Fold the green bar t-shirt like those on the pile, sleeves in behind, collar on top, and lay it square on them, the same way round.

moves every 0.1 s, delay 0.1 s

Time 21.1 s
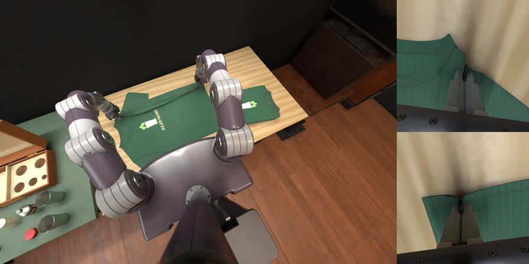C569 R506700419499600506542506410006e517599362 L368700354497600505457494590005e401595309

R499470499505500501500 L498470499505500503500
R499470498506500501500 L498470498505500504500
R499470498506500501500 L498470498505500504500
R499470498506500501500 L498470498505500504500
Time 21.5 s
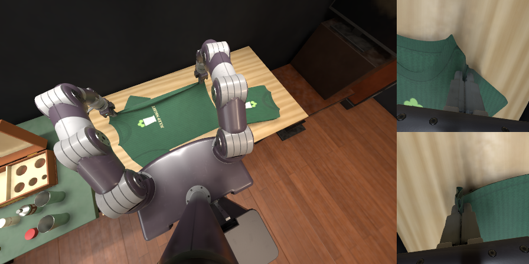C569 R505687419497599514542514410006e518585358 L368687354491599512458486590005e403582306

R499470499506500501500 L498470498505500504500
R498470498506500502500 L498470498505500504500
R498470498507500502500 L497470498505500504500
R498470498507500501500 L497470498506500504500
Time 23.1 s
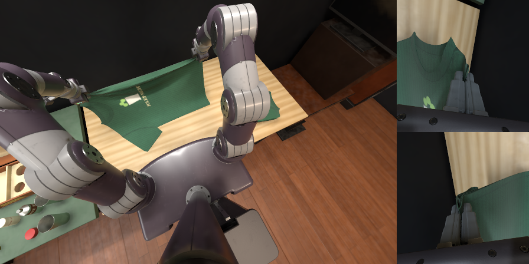C569 R500637419487584553539553425006e521549333 L362637354466584543467447578005e416546285

R496471503507500502500 L496470503506500505500
R496471504507500502500 L495470503506499505500
R496471504507500502500 L495471504506500505500
R496471504508500503500 L495471505506500505500
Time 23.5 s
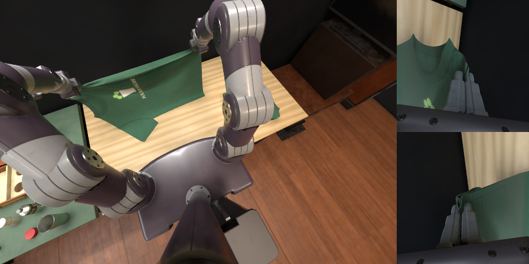C569 R498624421484578561537562431006e522544327 L360624355460577549471438573005e419542281

R495470505508500503500 L495471505506500505500
R495471505507500502500 L495470505506500505500
R496471506507499502500 L495471505506500505500
R496471506507499502500 L495471506507500505500
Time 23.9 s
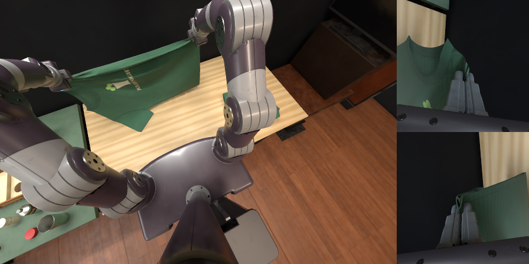C569 R496612423482570569535570438006e522541323 L358612358455570556476431568004e422539278

R496471506508500503500 L495471506507500505500
R496471506508500503500 L495471506507500505500
R496470507508500503500 L495470506507500505500
R495470507508500502500 L495470507507500505500
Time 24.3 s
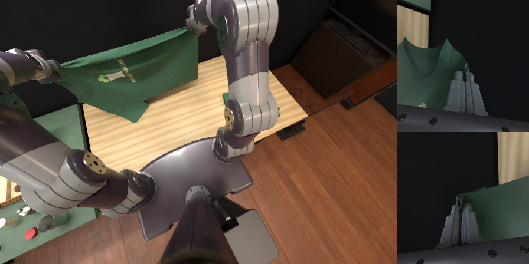C569 R494600426478561576532578446006e523539320 L356600361451561562481423561004e424537275

R495471507508500502500 L494471508507500505500
R495473508507500503500 L494473508506500505500
R495473510507500503500 L494473509506500504500
R494474511506499502500 L494474510505500504500
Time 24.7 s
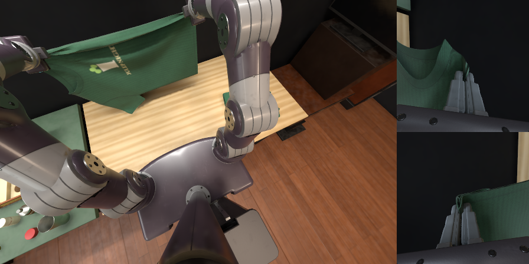C569 R491588430476552582529584455006e523538318 L353588365447552567486417553004e424536274

R494475511505499502500 L493475511505500504500
R494479511504500502500 L493479511504500503500
R495482510504500502500 L494482510503500502500
R496487507 L496486507
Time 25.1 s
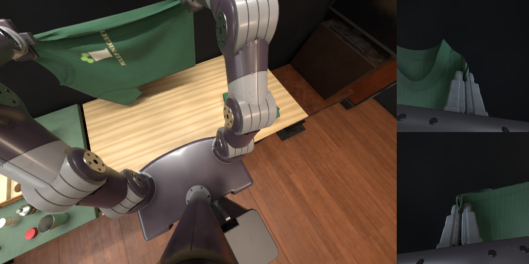C569 R488578435474545586527588462006e522538320 L350578370445545570490413548004e423536276

R498490505502500501500 L497491504502500501500
R499495502501500500495 L498494501
R501498500501500500500 L500497499
hold
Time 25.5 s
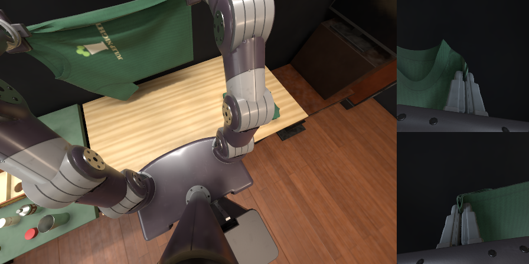C569 R487574438474543586526589464004e522539322 L348574373444543571491412546004e423537277

hold
L500499499
hold
hold
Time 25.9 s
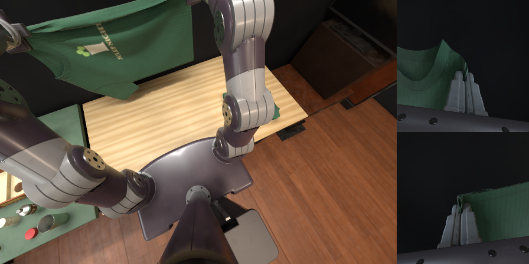C569 R487574438473542587526590464005e522539322 L349574373444543571491412546004e423537277

hold
R501498498
hold
L500498497
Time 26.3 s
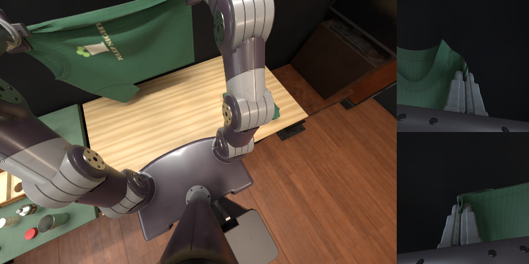C569 R487574438473542587526590464005e522539322 L348574373444543571491412546004e423537277

hold
hold
hold
hold
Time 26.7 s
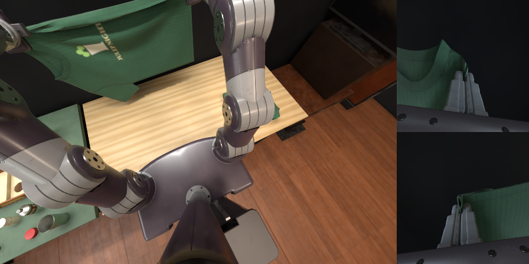C569 R487574438473542587526590464005e522539322 L348574373444543571492412546004e423537277

hold
hold
hold
hold
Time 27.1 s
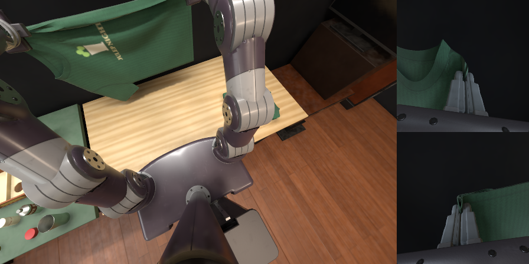C569 R487574438473542587526590464005e522539322 L348574373444543571491412546004e423537277

hold
hold
hold
hold
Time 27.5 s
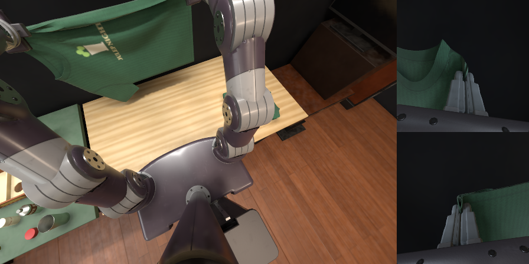C569 R487574438473542587526590464005e522539322 L348574373444543571491412546004e423537277

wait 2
R504503500500500499500 L503503500
R507508502499501499500 L506507501500501499500
R509512503498501498500 L509512502499501497500
R511515503498501497500 L510516503499501497500
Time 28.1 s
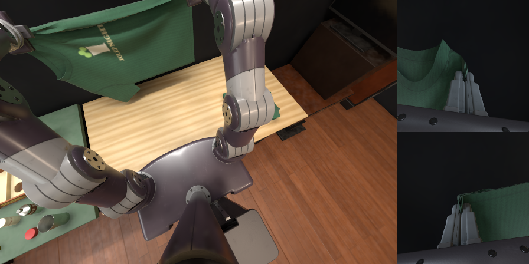C569 R488576439474543586527589463005e522539323 L350576373445543572491412546004e423537278

R511518501497501498500 L510519501498501497500
R510520497496501498500 L509519496497501496500
R511518488496501497500 L510518488496500497500
R512517481496501497500 L511516481496500497500
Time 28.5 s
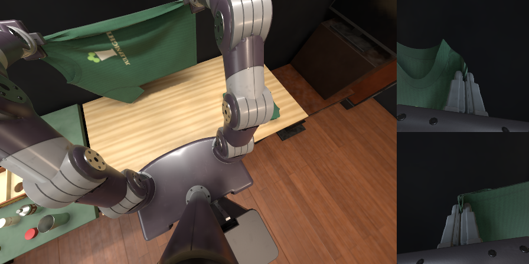C569 R492584439477549584530586458005e522540324 L353584374449548571487414549004e423538278

R512516479495501498500 L511516478496500497500
R510517481495500498500 L509516480495499497500
R509519483494500498500 L508518482495499497500
R509518484494501498500 L507519483495500497500
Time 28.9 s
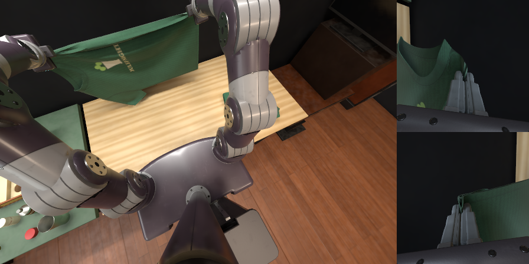C569 R496592432479555581532582453005e524539321 L358591366450555567483418555004e425536275

R509519483494501498500 L507519482494500497500
R509518482494500498500 L508518481494500497500
R509517482494500498500 L508518481495499497500
R509517482494501498500 L507517482495499496500
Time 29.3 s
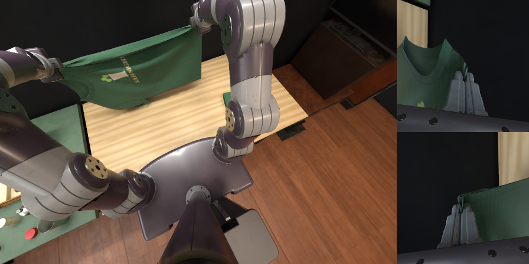C569 R499600424481562576534577446005e525538317 L361600359453562562480424561004e427535272

R509519483493501497500 L507518482494500496500
R509518483493500497500 L507518482494500497500
R509517483494500498500 L507518482494499497500
R509518482494500498500 L508518482494499496500
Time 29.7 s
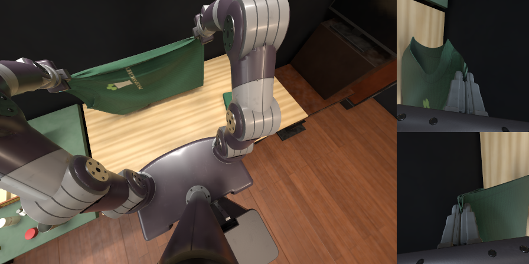C569 R503608417484570570536570438004e526537316 L365608352456569557476430567004e428534271

R509518482493500498500 L508517482494500496500
R509517483493500498500 L508517482494500496500
R509518482494501498500 L508518482494500496500
R509518482494501498500 L508518482494499497500
